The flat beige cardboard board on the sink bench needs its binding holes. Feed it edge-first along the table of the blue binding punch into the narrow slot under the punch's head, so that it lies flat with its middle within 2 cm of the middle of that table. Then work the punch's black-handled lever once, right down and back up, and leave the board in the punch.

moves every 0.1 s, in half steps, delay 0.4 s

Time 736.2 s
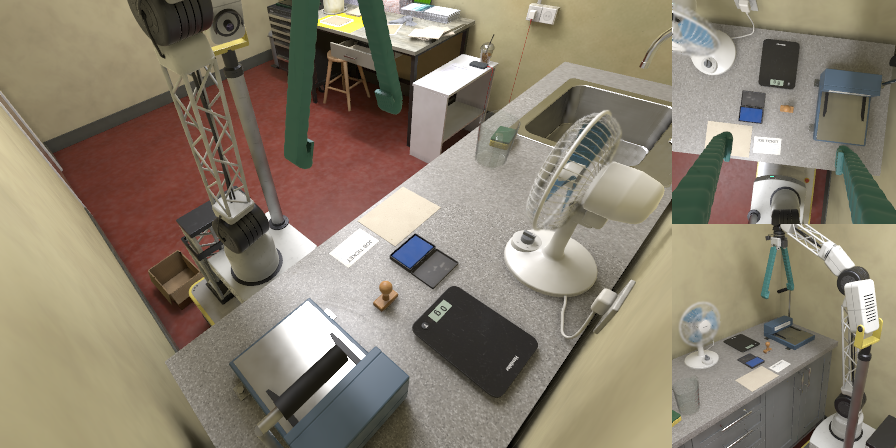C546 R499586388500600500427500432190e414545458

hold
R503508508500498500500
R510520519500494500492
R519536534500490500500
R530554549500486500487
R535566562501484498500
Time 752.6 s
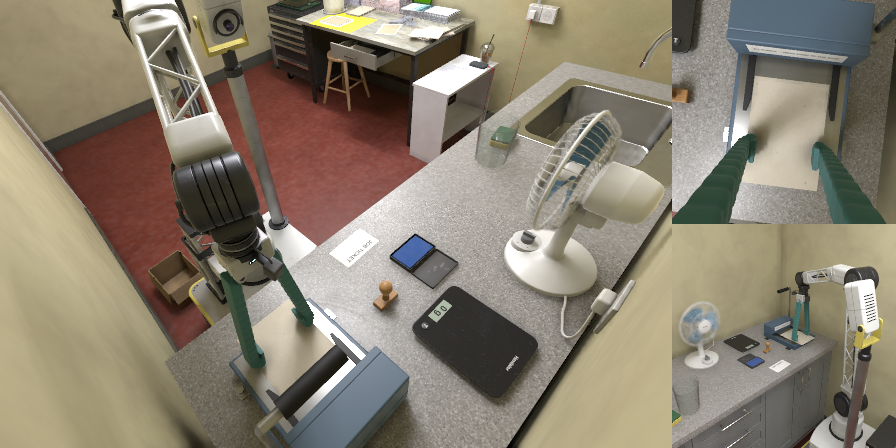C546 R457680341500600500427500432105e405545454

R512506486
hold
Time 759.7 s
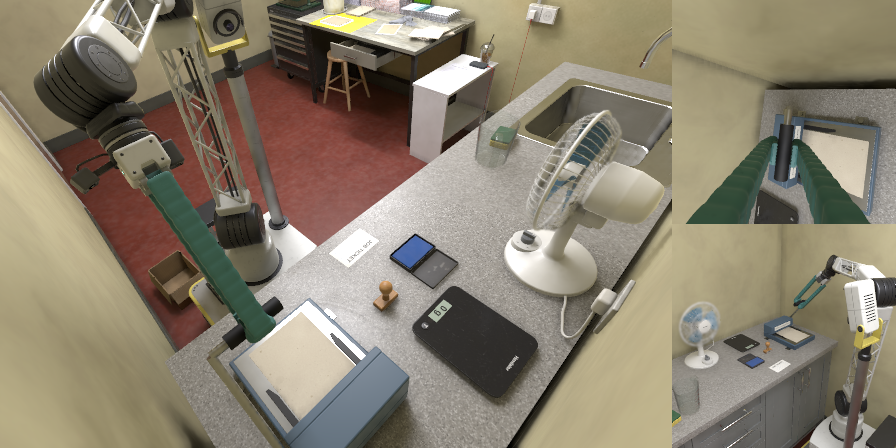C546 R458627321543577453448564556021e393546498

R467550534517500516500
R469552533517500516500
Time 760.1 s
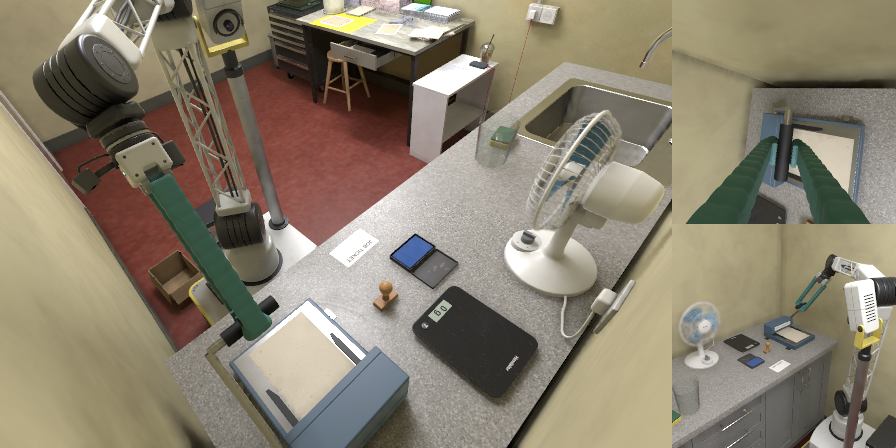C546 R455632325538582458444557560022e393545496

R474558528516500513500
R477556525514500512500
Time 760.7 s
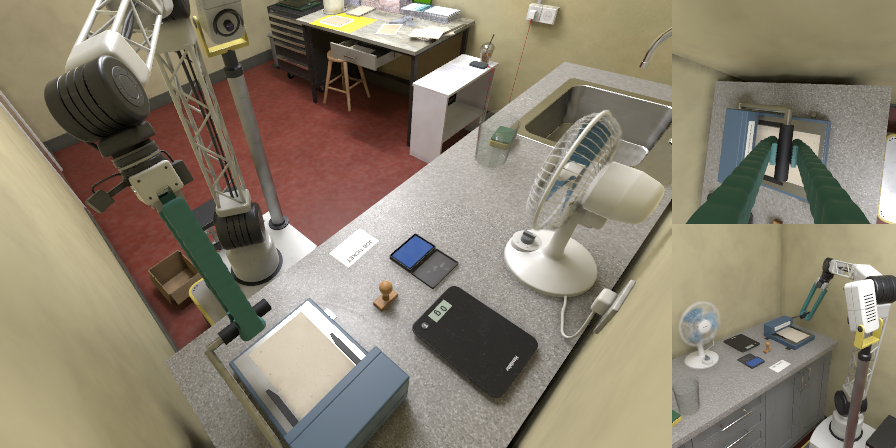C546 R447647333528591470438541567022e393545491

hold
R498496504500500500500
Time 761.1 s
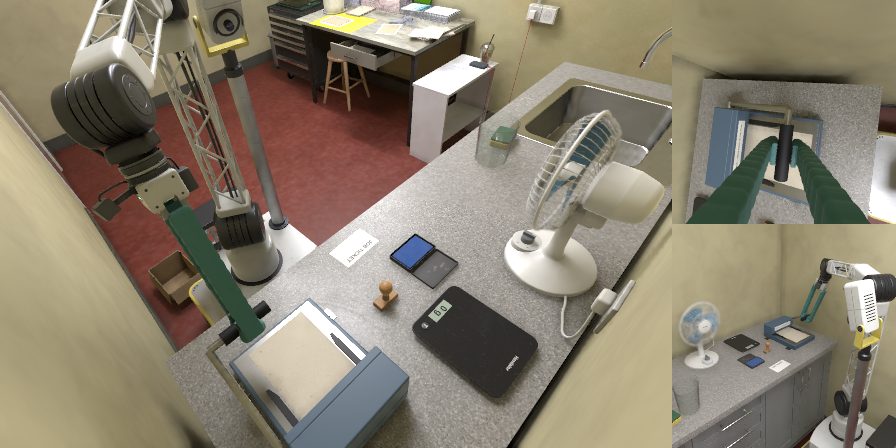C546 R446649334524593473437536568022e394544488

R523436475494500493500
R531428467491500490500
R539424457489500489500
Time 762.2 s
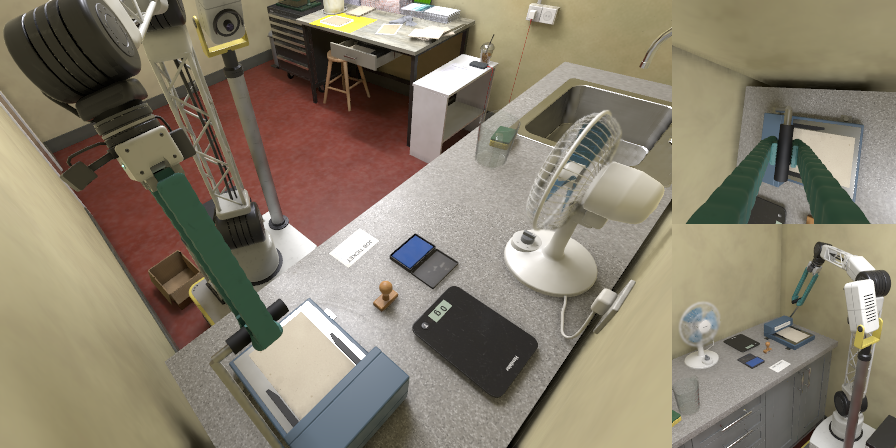C546 R463622316530590467439544566022e397544473

R550490447490500492500
R539494457490500492500
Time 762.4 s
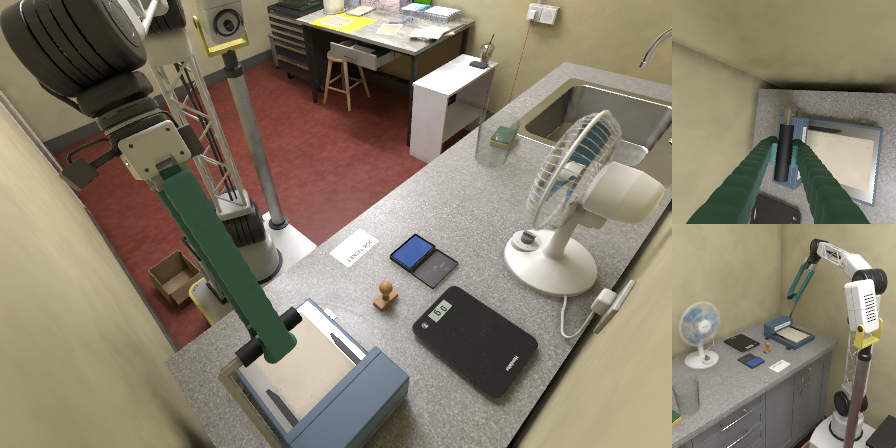C546 R470618308532588465440547565022e399544467

R523498475
hold
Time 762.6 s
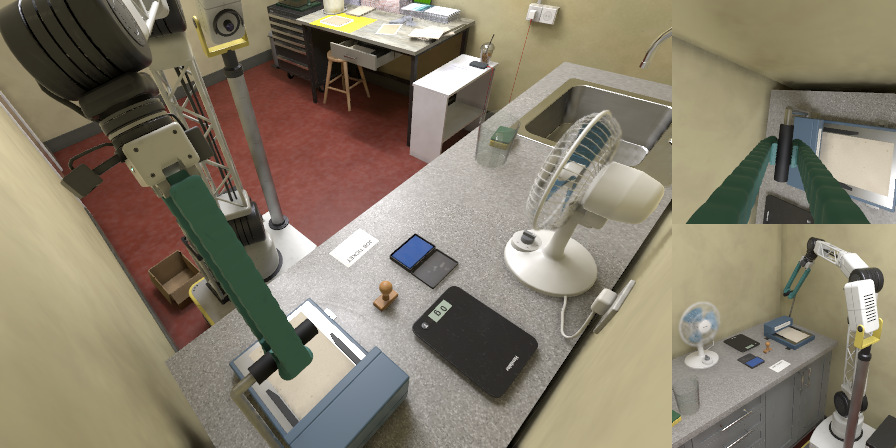C546 R476615301535586463442551563022e401544461

hold
R499500502
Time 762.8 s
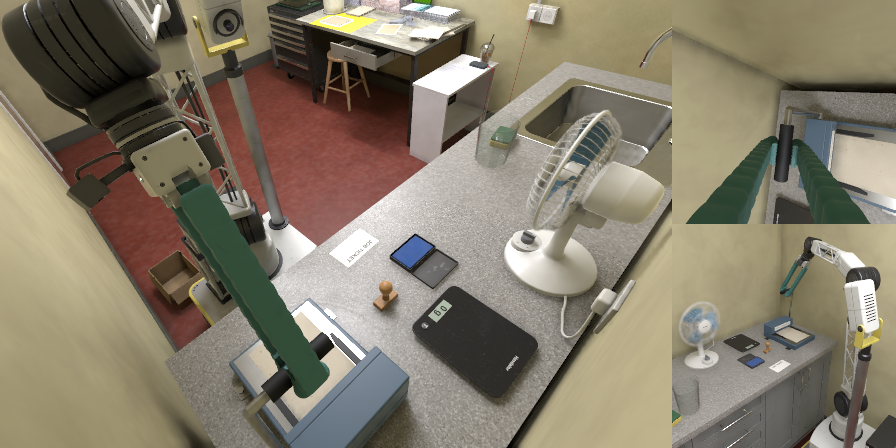C546 R482614296536585461442553562022e402544457

hold
R499500502499500497523
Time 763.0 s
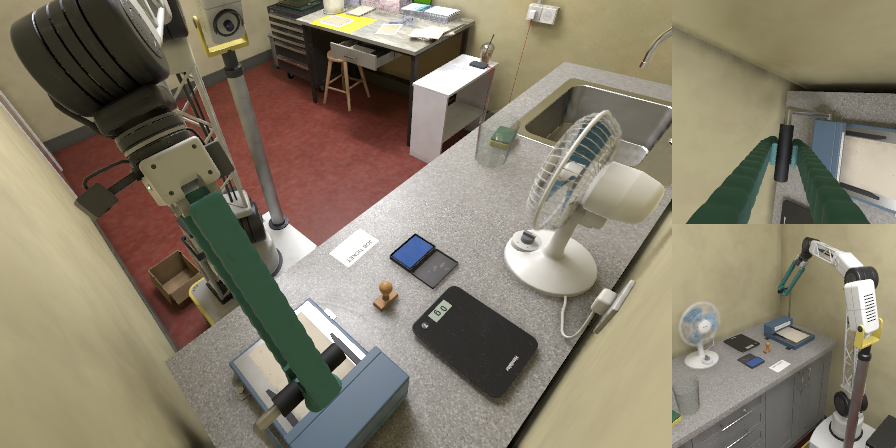C546 R485613292537584460443555561022e403545455

hold
R498500504
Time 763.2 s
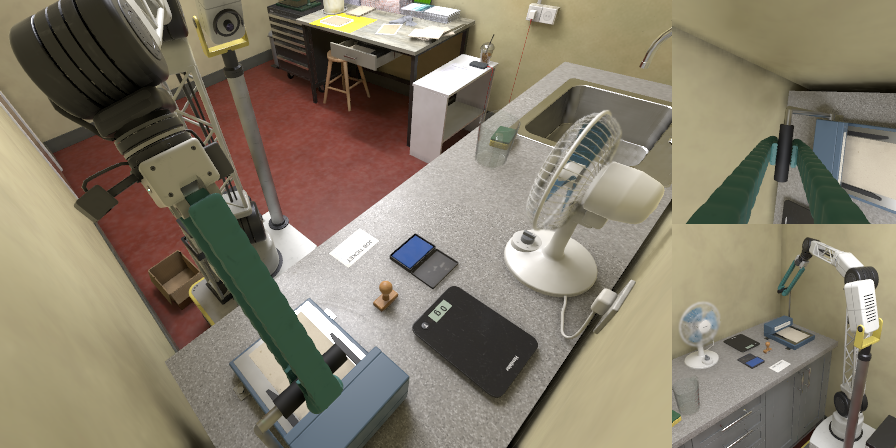C546 R485613292538583459443555561021e403545455

hold
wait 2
R499498502498500499500
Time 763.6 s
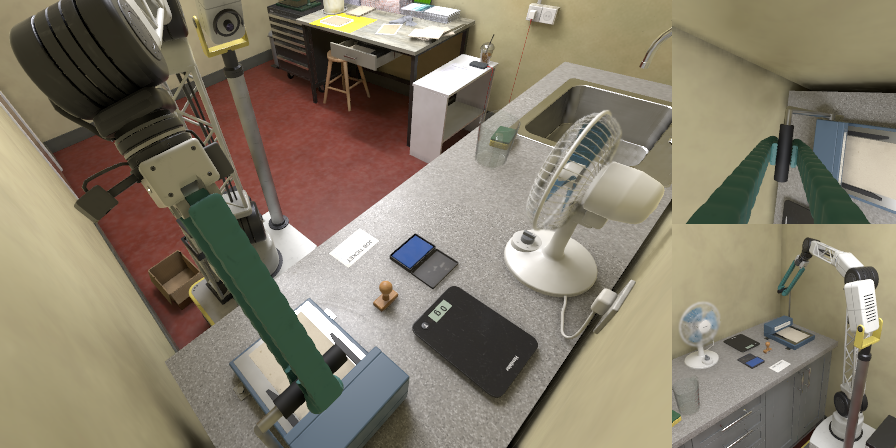C546 R485613292538583459444556561021e403545455

hold
R497492503500500500535
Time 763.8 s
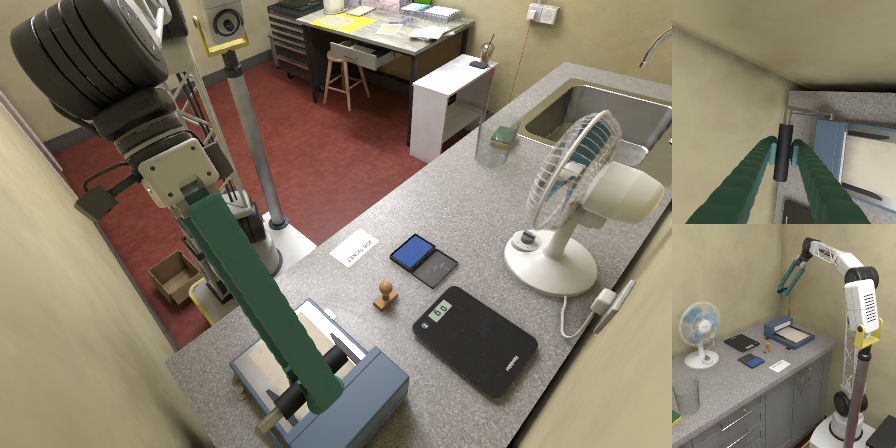C546 R485613292538583459444556561028e403545455

R490478509
R478456521
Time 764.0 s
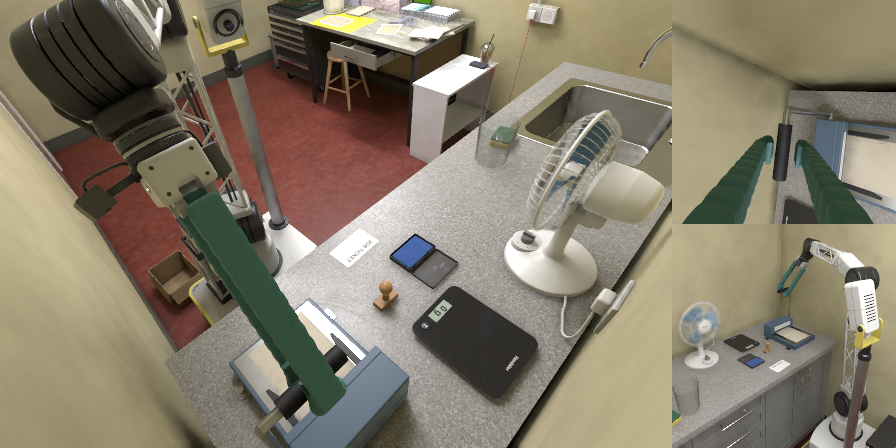C546 R485613293539583459444556561044e402545456

R469436533
R463424539
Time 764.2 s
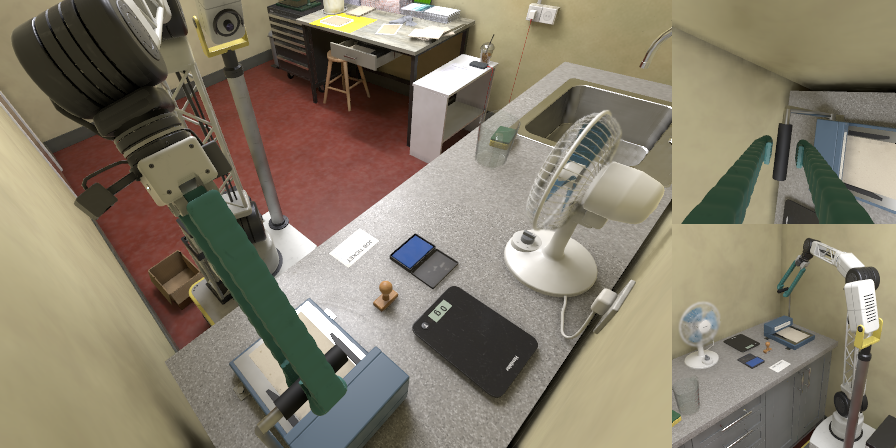C546 R485613293539582459444557560046e402544457

R462420541
R466428536
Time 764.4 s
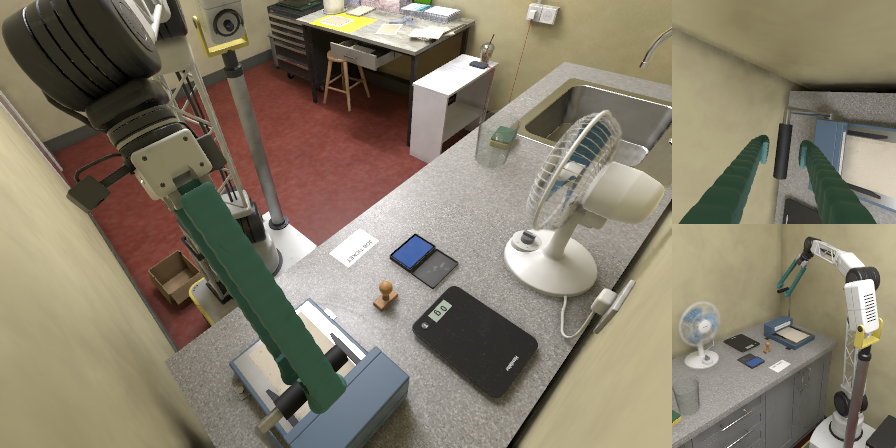C546 R483610294539582459444557561062e402544457

R475448524
R485468516
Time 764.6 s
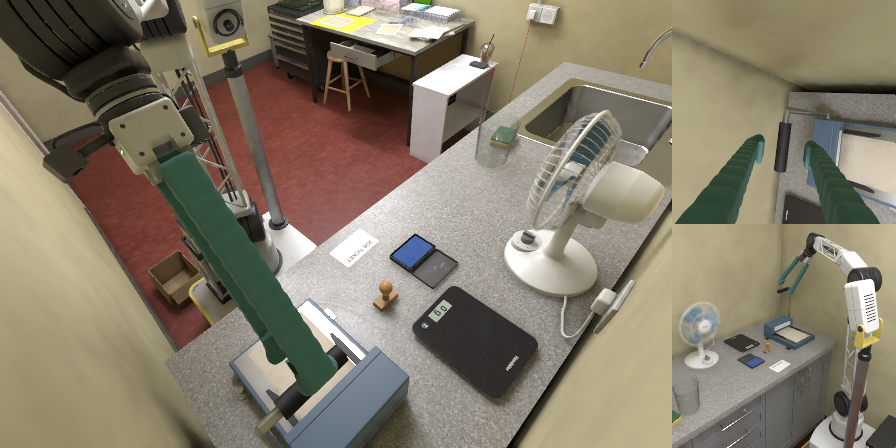C546 R480603298539582459444557561079e401544460

hold
hold
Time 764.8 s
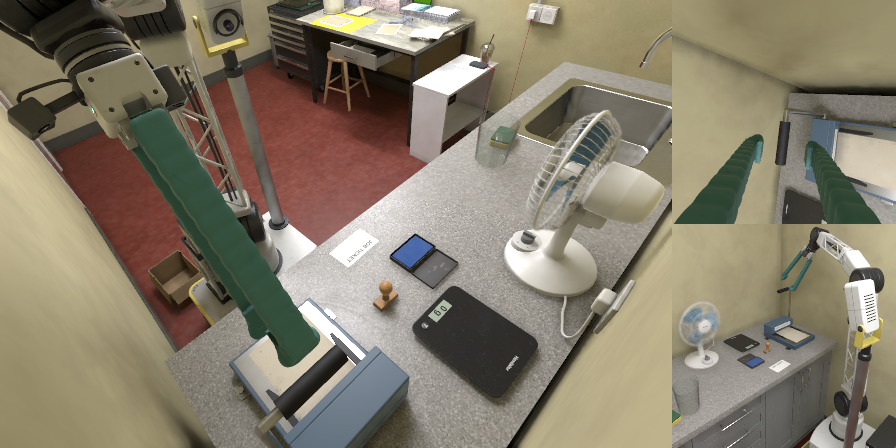C546 R476594302539582458444557560080e400544463

hold
hold
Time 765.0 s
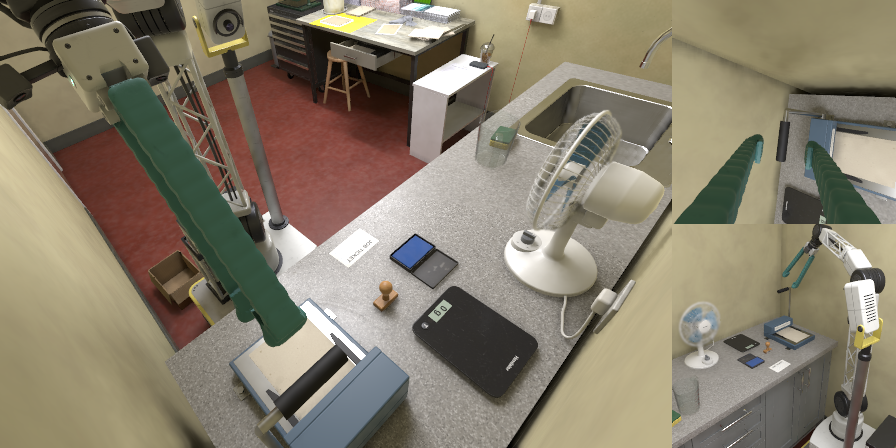C546 R473589305539582459444557561080e399544465

hold
hold
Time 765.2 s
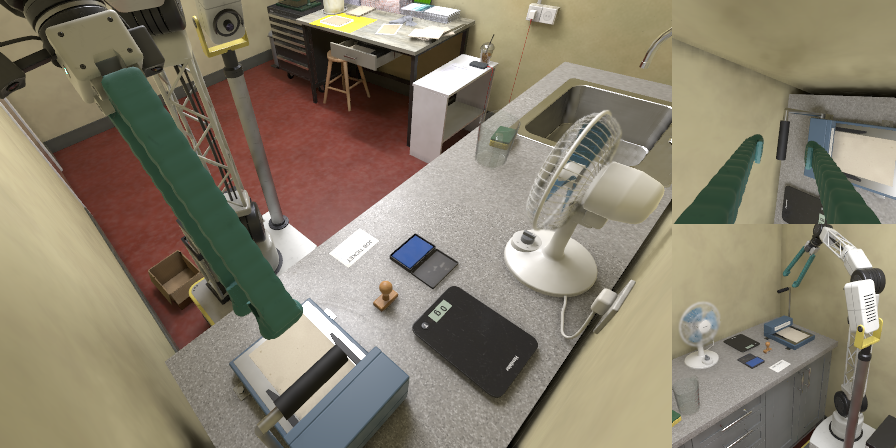C546 R473589305539583459444557561080e399544465

hold
hold
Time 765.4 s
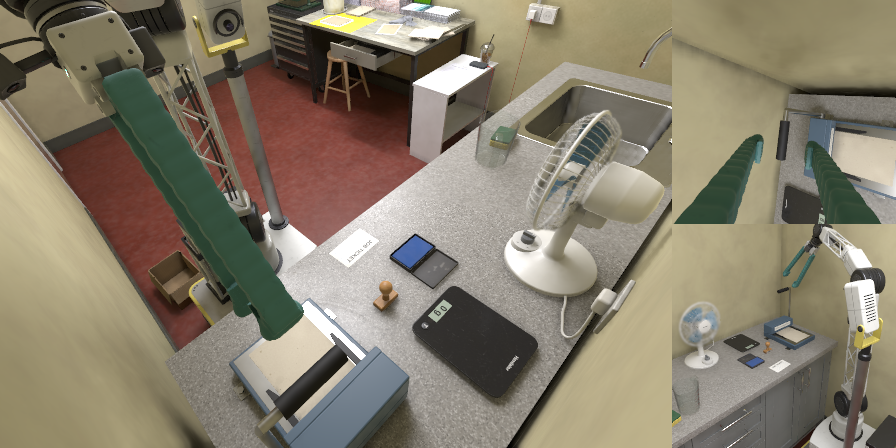C546 R473589305539583459444556561080e399544465

hold
hold
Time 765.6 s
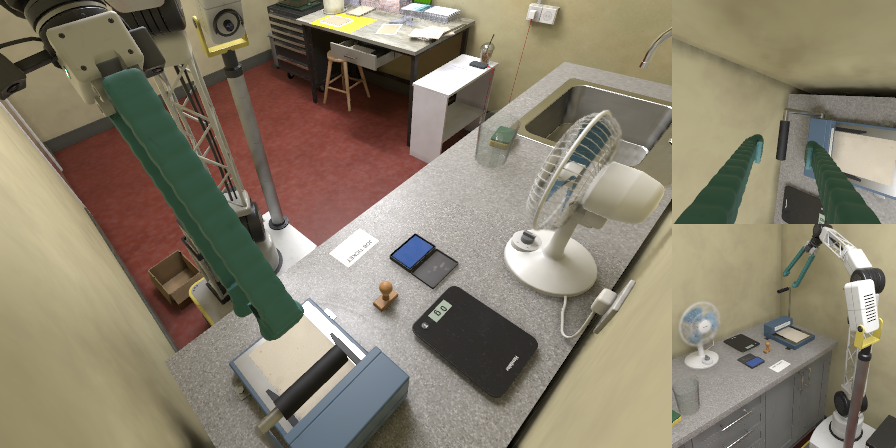C546 R473589305539583459444556561080e399544465

hold
hold
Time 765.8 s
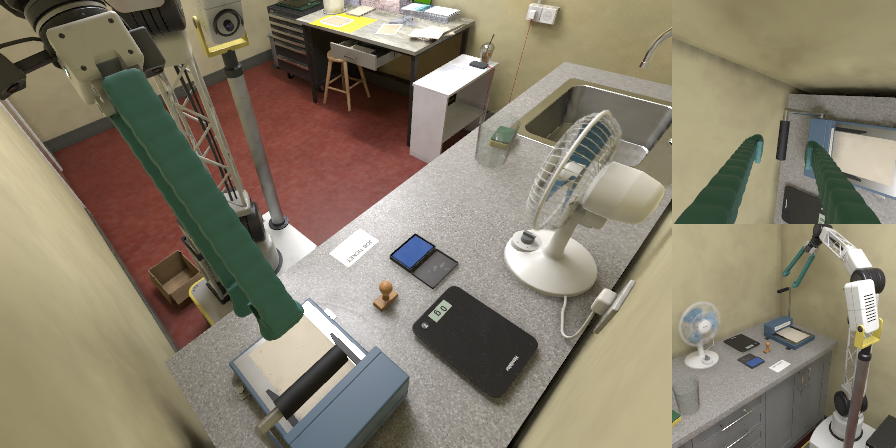C546 R473589305539583459444556561080e399544465

hold
hold
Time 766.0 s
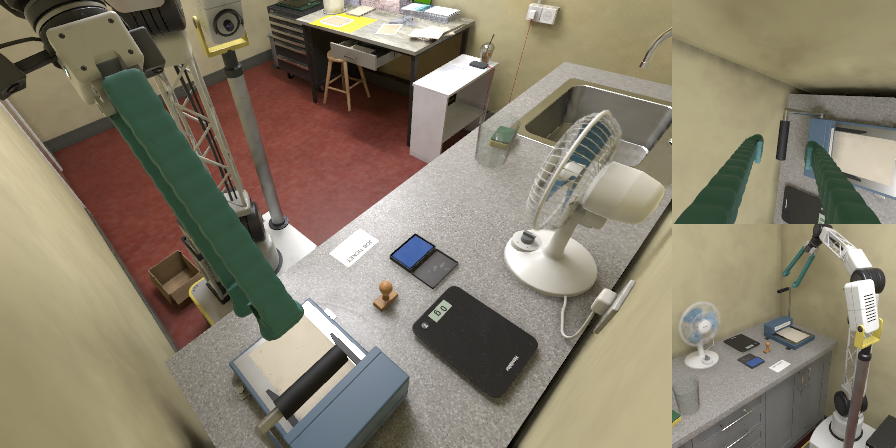C546 R473589305539583459444556561080e399544465

done
